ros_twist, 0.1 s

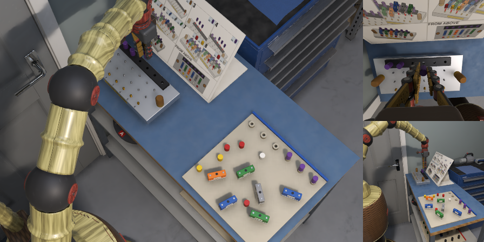R 604 413 146, 0 -1 -100, 10 -100 1, 15. Camera 185 -400 1658, 22 33 -92, 80 -60 -3

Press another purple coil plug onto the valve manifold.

twist: {linear: {x: -0.043, y: 0.118, z: -0.114}, angular: {x: 0.00, y: 0.00, z: 0.00}}
gripper: {position: 0.000}
